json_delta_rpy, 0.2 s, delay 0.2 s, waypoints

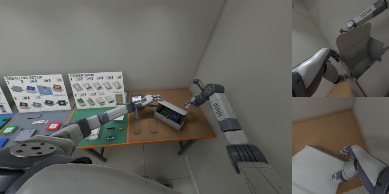R 637 -116 128, -39 51 -77, 81 -21 -55, 74, tips 15 2 124, 24 91 126, 6 91 125, -10 40 66, -22 39 60. L 617 88 121, 52 -68 -52, -31 42 -85, 54, tips 15 -12 124, 24 -81 125, 6 -82 125, -10 -41 66, -21 -39 60. Base. Camera 126 25 692, 66 22 -72, 31 -95 0

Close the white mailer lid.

{"right": {"position": {"x": 9.5, "y": 19.0, "z": -20.0}, "rotation": {"roll": 2.0, "pitch": 7.8, "yaw": 1.1}, "thumb": {"thumb_x": -0.3, "thumb_y": -0.5, "thumb_z": 0.0}, "index": {"index_x": 0.0, "index_y": -0.1, "index_z": 0.0}, "middle": {"middle_x": 0.0, "middle_y": 0.1, "middle_z": 0.0}, "ring": {"ring_x": -0.4, "ring_y": 0.1, "ring_z": -0.1}, "little": {"little_x": 0.8, "little_y": 0.0, "little_z": -0.1}}, "left": {"position": {"x": 3.2, "y": 22.1, "z": 10.0}, "rotation": {"roll": -0.8, "pitch": 0.0, "yaw": 0.4}, "grip": 0.54, "thumb": {"thumb_x": -0.2, "thumb_y": 0.0, "thumb_z": 0.0}, "index": {"index_x": 0.0, "index_y": 4.6, "index_z": -0.8}, "middle": {"middle_x": 0.0, "middle_y": -0.4, "middle_z": 0.0}, "ring": {"ring_x": -0.1, "ring_y": 0.7, "ring_z": -0.2}, "little": {"little_x": -0.3, "little_y": 0.7, "little_z": -0.3}}, "base": {"forward": -0.1, "left": 0.2, "turn_left": 0.0}}
